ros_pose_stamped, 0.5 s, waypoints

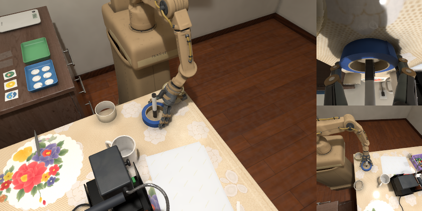R 379 -94 21, -3 -55 -84, 100 -5 -1, 106, tips 0 -65 121, 10 61 123, -10 62 123. Camera 883 -314 738, -58 26 -77, 44 90 -2
pose: {position: {x: 0.3791, y: -0.0938, z: 0.0212}, orientation: {x: 0.694, y: 0.661, z: -0.209, w: 0.195}}
gripper: {position: 0.1059}
thumb: {thumb_x: 0.0000, thumb_y: -0.0649, thumb_z: 0.1213}
index: {index_x: 0.0097, index_y: 0.0609, index_z: 0.1235}
middle: {middle_x: -0.0097, middle_y: 0.0623, middle_z: 0.1232}

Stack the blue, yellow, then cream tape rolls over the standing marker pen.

pose: {position: {x: 0.3598, y: -0.0598, z: 0.0583}, orientation: {x: 0.691, y: 0.664, z: -0.204, w: 0.198}}
thumb: {thumb_x: 0.0000, thumb_y: -0.0688, thumb_z: 0.1199}
index: {index_x: 0.0097, index_y: 0.0668, index_z: 0.1212}
middle: {middle_x: -0.0097, middle_y: 0.0671, middle_z: 0.1211}
